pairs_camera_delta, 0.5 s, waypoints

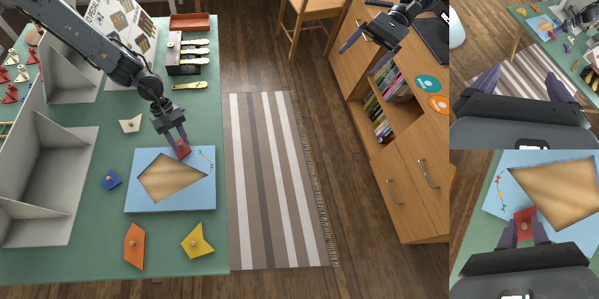R -149 -20 780, 30 78 56, -82 51 -27, 32. L 386 -259 674, -64 71 27, -68 -70 22, 94. Camera 1494, -2 -49 -87

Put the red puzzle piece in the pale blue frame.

R: position x=+1 y=+3 z=+2 rotation rx=+0.0 ry=+0.0 rz=+0.0 grip=-32 | L: position x=+0 y=+0 z=+0
